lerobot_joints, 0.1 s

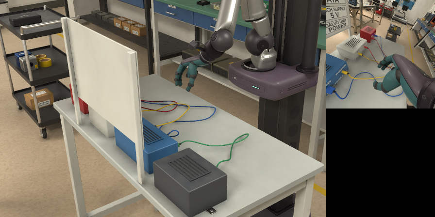R joints 31 14 52 130 114 -62 -18, 417 -32 178, 35 -2 -94, 0 -100 2, 45, tips 15 16 125, 24 77 126, 6 77 125, -10 41 66, -21 39 60. Torso joints 727. Base. Camera 1279 1185 825, -48 -76 -45, -83 55 -5
{"j1.pos": 30.9, "j2.pos": 13.9, "j3.pos": 52.5, "j4.pos": 130.0, "j5.pos": 114.4, "j6.pos": -62.0, "j7.pos": -18.4, "grip.pos": 47, "thumb_x.pos": 15.3, "thumb_y.pos": 16.3, "thumb_z.pos": 124.6, "index_x.pos": 23.8, "index_y.pos": 76.7, "index_z.pos": 125.7, "middle_x.pos": 6.3, "middle_y.pos": 76.9, "middle_z.pos": 125.2, "ring_x.pos": -9.6, "ring_y.pos": 40.6, "ring_z.pos": 66.2, "little_x.pos": -21.3, "little_y.pos": 39.4, "little_z.pos": 59.8, "t1.pos": 727.3, "forward.pos": 0.0, "left.pos": 0.0, "turn_left.pos": 0.0}

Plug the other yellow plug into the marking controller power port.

{"done": true}
